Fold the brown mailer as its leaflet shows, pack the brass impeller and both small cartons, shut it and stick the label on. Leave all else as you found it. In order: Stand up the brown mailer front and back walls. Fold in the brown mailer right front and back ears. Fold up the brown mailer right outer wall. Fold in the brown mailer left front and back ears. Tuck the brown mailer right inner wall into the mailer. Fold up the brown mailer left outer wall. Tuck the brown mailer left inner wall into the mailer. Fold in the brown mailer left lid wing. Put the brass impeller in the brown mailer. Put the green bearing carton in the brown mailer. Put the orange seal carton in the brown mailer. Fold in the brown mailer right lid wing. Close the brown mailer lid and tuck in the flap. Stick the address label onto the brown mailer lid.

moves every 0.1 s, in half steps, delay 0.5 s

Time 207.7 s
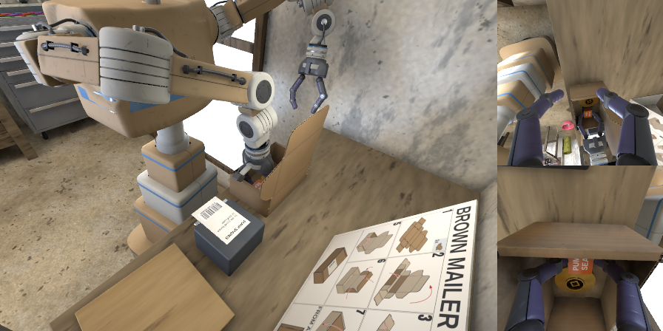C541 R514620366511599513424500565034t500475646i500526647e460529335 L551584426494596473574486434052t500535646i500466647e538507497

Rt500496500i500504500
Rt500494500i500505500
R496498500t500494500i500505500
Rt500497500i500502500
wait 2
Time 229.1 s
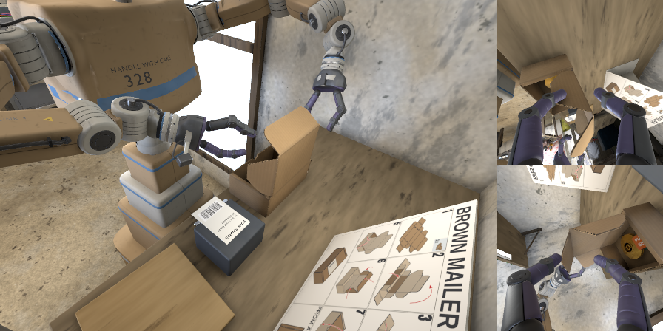C541 R500575356595531510467590528048t500466645i500530646e397542304 L556582395490584447566466433043t500530646i500470646e526516478

R493498467516510532500
R501502469515508533500
R510506473510504533500
R519510477508502534500
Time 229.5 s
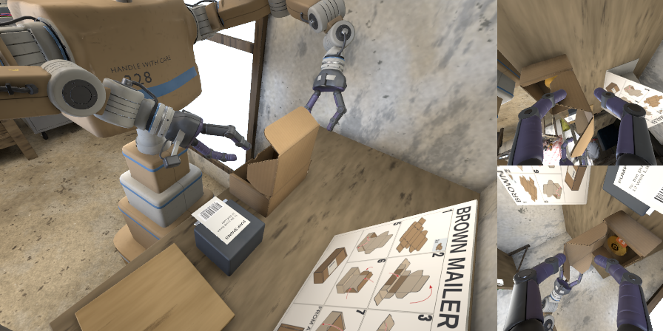C541 R497576348586551509451577541044t500469646i500530646e395528305 L556582395490584447566466433043t500530646i500470646e526516478

R528514481510502533500
R533514485510502533500
R534514492508500534500
R536508509505498520500
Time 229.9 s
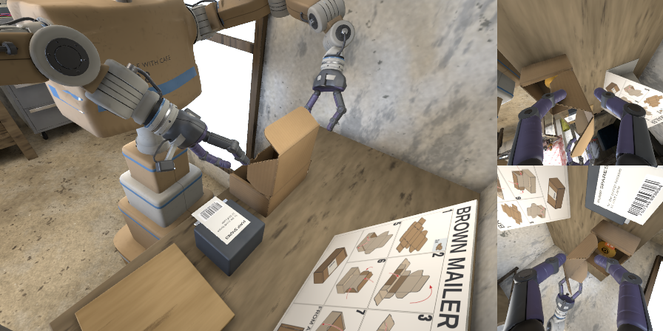C541 R497577340572569511437558551044t500470646i500530646e399522307 L556582395490584447566466433043t500530646i500470646e526516478

R539502531502496503500
R529500530500496496500
R510498513e512498509
hold
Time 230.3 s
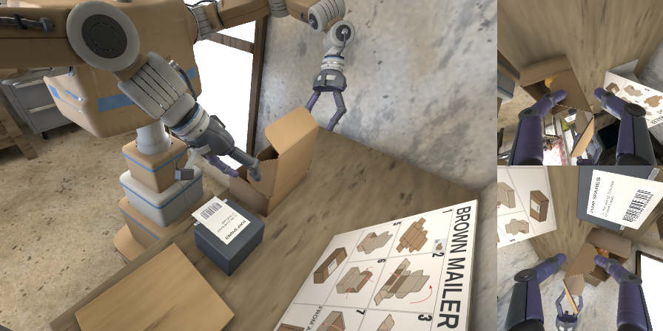C541 R504582337551584517424535555044t500470646i500530646e414518314 L556582395490584447566466433043t500530646i500470646e526516478

hold
hold
hold
R506500526502494499500 L475500494498506501500
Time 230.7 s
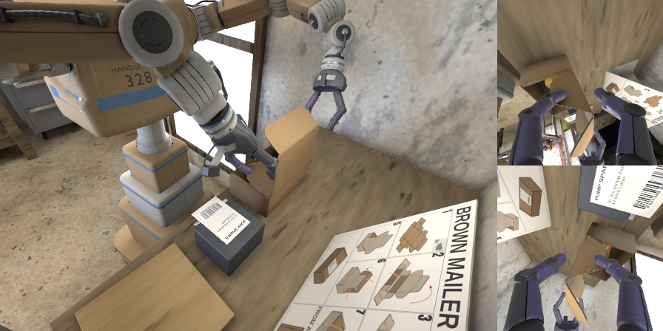C541 R510582342550585519423534554044t500470646i500530646e420517318 L556582395490584447566466433043t500530646i500470646e526516478

R511502551502486499500 L454502485498514501500
R512504560498480501500 L447506485502518499500
R508508558495480503500 L446510487504520495500
R493520551491484501500 L446520499504516491500
R479532543489492497500 L452530514500508488500
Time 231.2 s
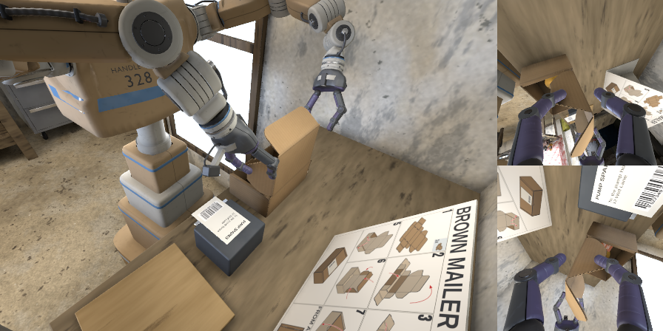C541 R510582342550584519423534554044t500470646i500530646e421517319 L556582395489584447566466433043t500530646i500470646e526516478

R470540536487498494500 L458540522495504487500i500499501
R469546530485500490500i500499501 L466546525491500484500
R472552523483502487500 L472552523492498482500
R478550518483504487500t500502500 L477550520491496480500
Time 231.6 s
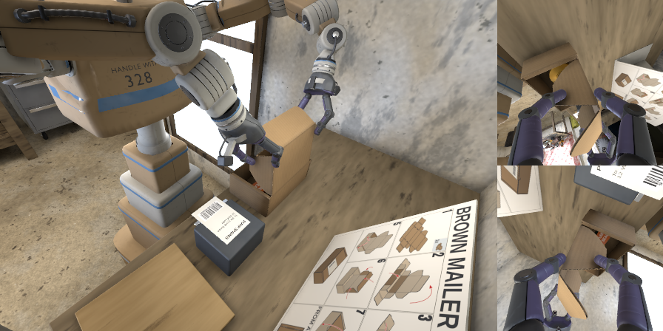C541 R513584354546585524416534542045t500469646i500530646e427517323 L545585391485585450555466424044t500531646i500470646e525515477

R485532511488502491500 L484532512493498488500t500498499i500501500e505514513
R494510506 L493510504498500497500t500497499
Rt500503499 Li500502499
Ri500499499 Li500503499
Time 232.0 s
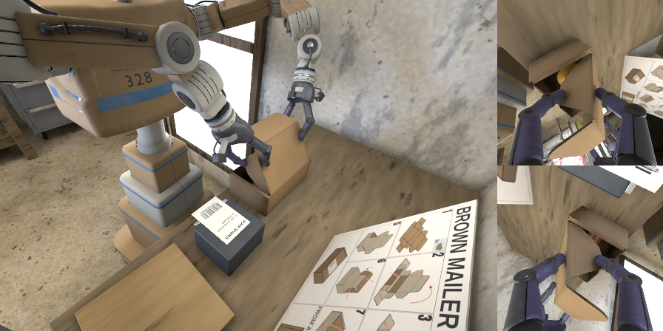C541 R507596362552584514418545535046t500468646i500531647e427521322 L537596396495584446549455425047t500532646i500469647e528519486

Ri500498499 L500496504500498500500i500504499
L513486522499488503500t500499500i500502500
L526474540499478505500t500501500i500499500
L519454544499474505500t500503500i500496500
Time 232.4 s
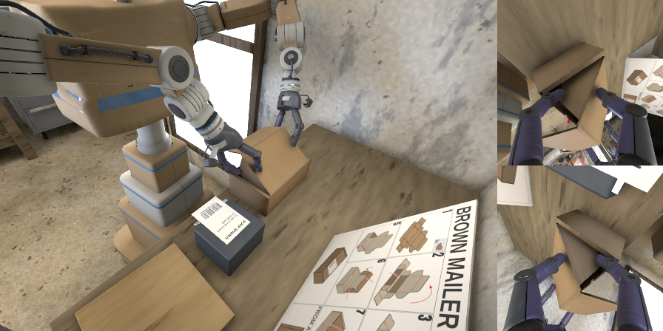C541 R505600363556582509420550533045t500469646i500531647e428523322 L535600398501583444546450427047t500532646i500468647e529520489

Rt500503500 L503440540501474506500
L481436523505476504500
L464440502506478503500t500501500
L446452476509486499500
